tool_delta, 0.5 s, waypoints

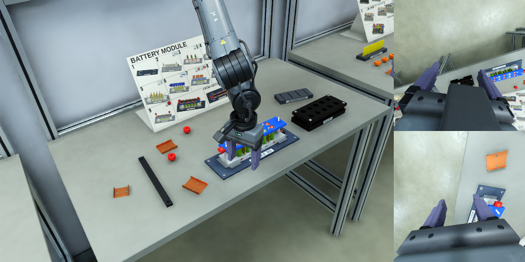R 84 617 690, 1 100 1, -80 0 60, 64. L 514 398 733, 0 100 0, -100 0 -3, 94. Base. Camera 747, -5 59 80, 100 8 0

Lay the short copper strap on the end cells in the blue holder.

R499499500500500500500 L500500500500500500500 B529404646
